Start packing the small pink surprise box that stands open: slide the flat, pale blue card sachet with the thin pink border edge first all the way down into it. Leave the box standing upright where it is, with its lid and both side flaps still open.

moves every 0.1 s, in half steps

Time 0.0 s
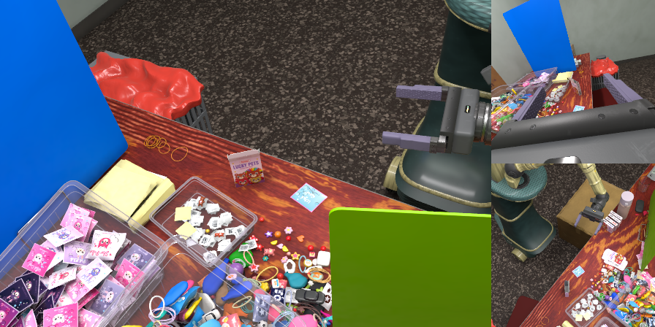C548 R540647399407506537537503593110e619583422

R500500500500500500497
R498502501501498497500
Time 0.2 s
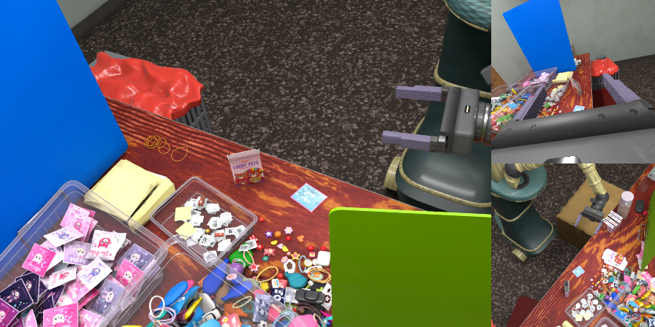C548 R539647399407507537537502593107e619583422

R494506501502494495491
R485514501503488487500
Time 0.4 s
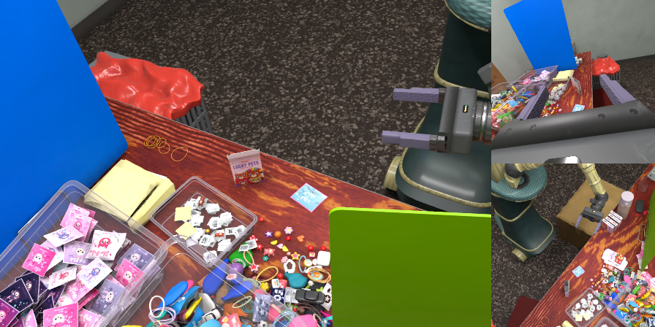C548 R539648399406509534534501594098e618582422

R479522502506480481491
R474526502506476477500
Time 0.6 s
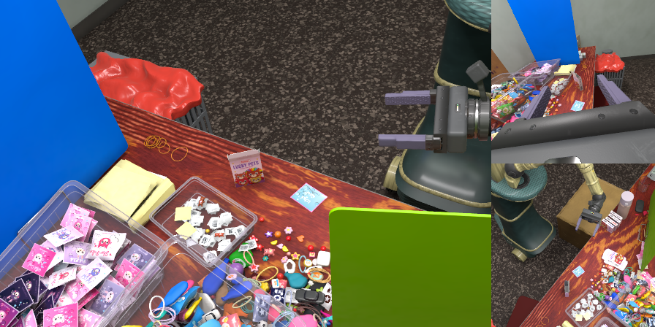C548 R536650399405515526526496596089e617579424

R470530503507474474490
R469532504507474474500
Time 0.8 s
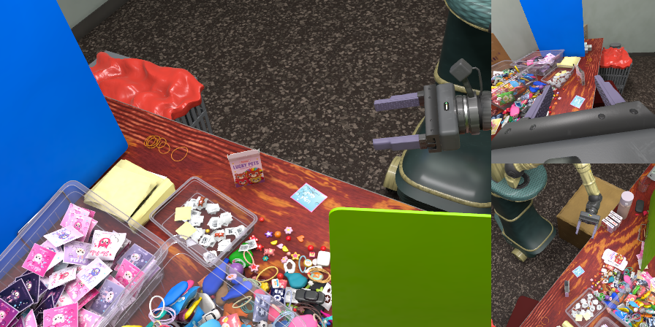C548 R533653400404522520519492598079e614576426

R467534505507474474490
R468534503507474474500
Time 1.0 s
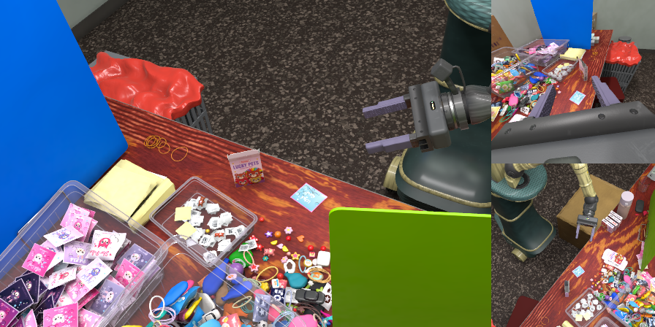C548 R530657400406531512508488599069e611573428

R468536503509472473491
R466538503509472473500
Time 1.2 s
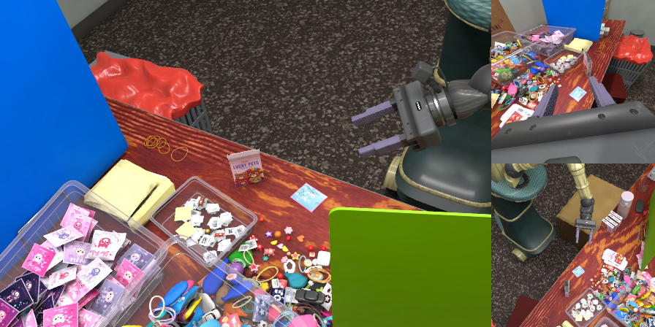C548 R525662401409542501494483598060e607571431

R466536503506474472491
R466536503506474472500
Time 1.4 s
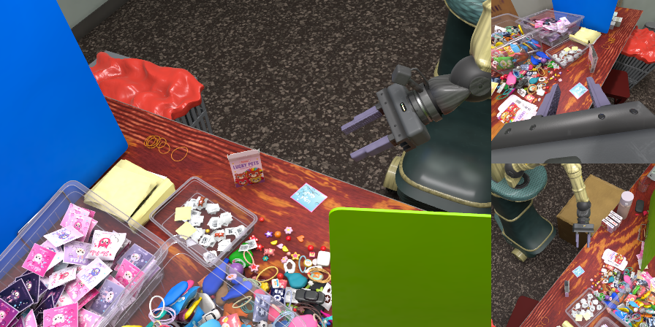C548 R522666401414551494482482597051e602570433

R467538505507474474490
R468540503507474474500
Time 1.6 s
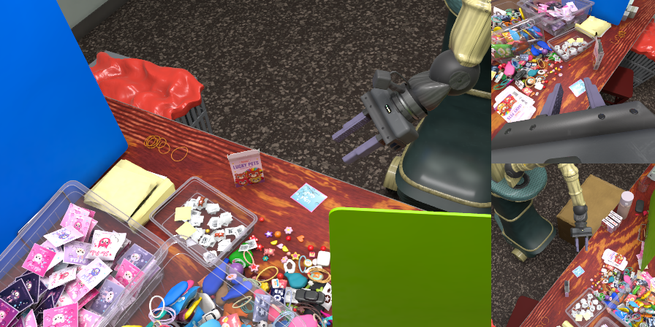C548 R519669401419557489474482595041e597569436

R468538503507474474491
R468538503507472474500
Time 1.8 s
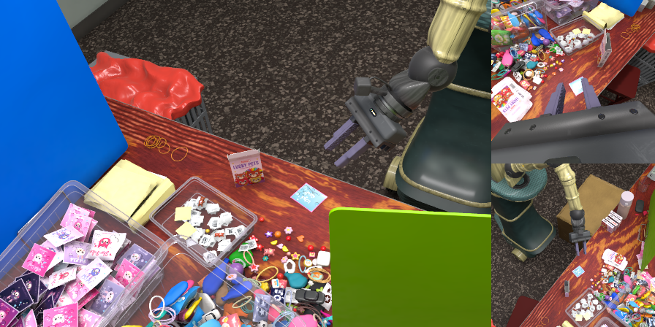C548 R515675402428567482460482590032e591569439

R470538502507472474493
R472540503507474474500
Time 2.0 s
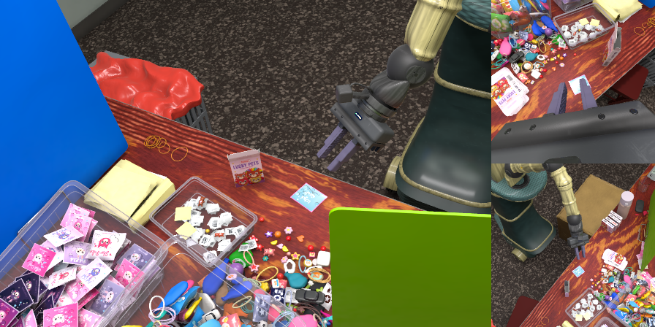C548 R511679402437575477450484585025e584570442

R473540500507474474500
R475538499506474472500
